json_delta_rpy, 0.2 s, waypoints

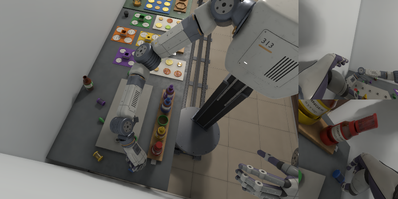R 625 -144 52, 49 11 -87, -21 98 0, 24, tips 15 20 124, 15 73 125, 7 44 74, -10 40 66, -21 39 59. L 425 113 414, -9 -85 -52, -85 34 -41, 96, tips 15 11 123, 21 -104 125, 4 -104 125, -13 -105 122, -28 -103 103. Base. Camera 662 -72 860, -37 -27 -89, -67 74 5

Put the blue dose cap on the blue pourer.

{"right": {"position": {"x": -0.4, "y": -1.0, "z": -3.4}, "rotation": {"roll": -0.2, "pitch": 0.2, "yaw": -0.3}, "thumb": {"thumb_x": 0.1, "thumb_y": -0.2, "thumb_z": 0.0}, "index": {"index_x": -0.2, "index_y": 0.1, "index_z": 0.0}, "middle": {"middle_x": 0.0, "middle_y": 0.0, "middle_z": 0.1}, "ring": {"ring_x": -0.1, "ring_y": -0.2, "ring_z": -0.7}, "little": {"little_x": 0.3, "little_y": 0.0, "little_z": 0.0}}, "left": {"position": {"x": -0.2, "y": -0.3, "z": 0.0}, "thumb": {"thumb_x": 0.1, "thumb_y": 0.5, "thumb_z": 0.1}, "index": {"index_x": 0.0, "index_y": 0.3, "index_z": -0.4}, "middle": {"middle_x": 0.0, "middle_y": -0.2, "middle_z": 0.0}, "little": {"little_x": 0.0, "little_y": -0.2, "little_z": 0.3}}}
